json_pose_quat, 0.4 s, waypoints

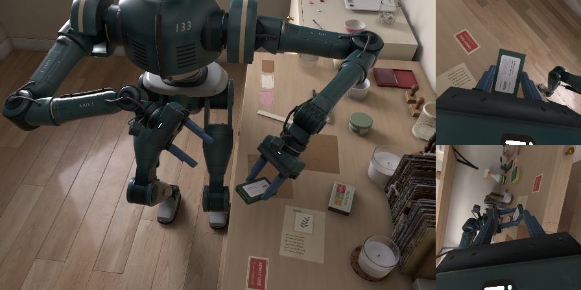R 411 142 199, 44 84 -31, 39 -49 -78, 60. L 421 287 98, 41 -49 -77, -78 -63 -1, 53. Camera 988 262 830, -69 -9 -72, -12 99 -1
{"right": {"position": [0.411, 0.142, 0.199], "rotation": [0.501, -0.809, -0.051, -0.303], "gripper": 0.060}, "left": {"position": [0.421, 0.287, 0.098], "rotation": [0.142, 0.847, -0.406, 0.312], "gripper": 0.053}}

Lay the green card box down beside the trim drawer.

{"right": {"position": [0.411, 0.141, 0.200], "rotation": [0.500, -0.809, -0.051, -0.303]}, "left": {"position": [0.451, 0.300, 0.043], "rotation": [0.081, 0.880, -0.419, 0.208], "gripper": 0.047}}
